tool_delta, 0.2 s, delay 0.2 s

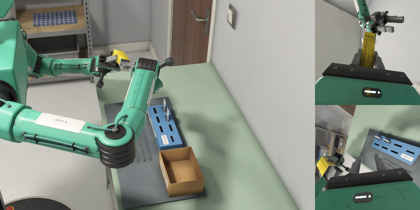R -16 955 1359, 3 75 66, 66 48 -57, 44. L -129 906 1455, 50 -59 -63, 86 41 30, 36. Base. Camera 1214, 1 61 79, 100 -2 0

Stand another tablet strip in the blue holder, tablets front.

R480450426549525464500 L500500500500500500495 B500500500
